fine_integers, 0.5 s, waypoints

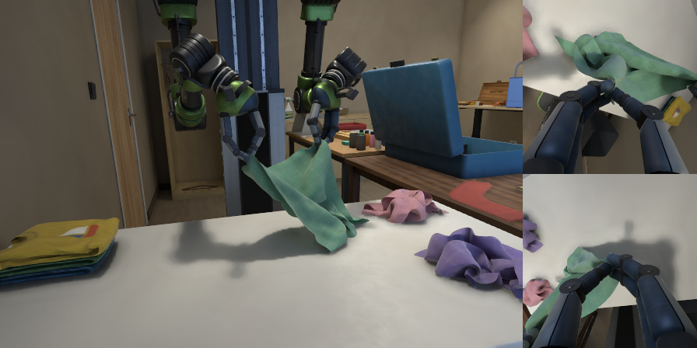R 500 -69 1026, 26 13 -96, -10 -98 -16, 0, tips 0 -3 146, 12 4 148, -12 4 147. L 379 124 1027, 29 -23 -93, 49 -80 35, 0, tips 0 7 146, 12 -3 146, -12 -4 147. Base. Camera 1185 -122 1149, -97 11 -24, 13 99 -4
50034,-6915,102635,-29639,1750,-3809,0,0,-288,14553,1152,439,14754,-1151,392,14704,37949,12445,102676,26983,7966,3067,0,0,694,14604,1151,-320,14633,-1152,-449,14714,0,0,0

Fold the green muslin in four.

53063,-15239,109969,-26558,1828,-5962,0,0,2132,13033,1151,-1622,13644,-1152,-1714,13566,44603,10438,110065,25135,6161,5733,0,0,-1960,13041,1151,1583,13624,-1151,1698,13573,-6,8,1
